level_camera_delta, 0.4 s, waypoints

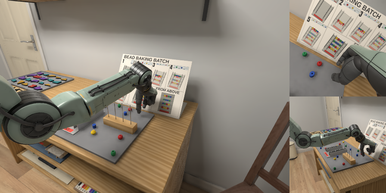R -11 398 665, -15 99 8, 46 0 89, 20, tips 20 29 148, 20 84 150, 8 53 90, -14 48 80. Base. Camera 1208, 0 45 89, 100 -1 0

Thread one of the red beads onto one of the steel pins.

R495495502500500500501t500500500i500500500m500500500r501500500 B500500500
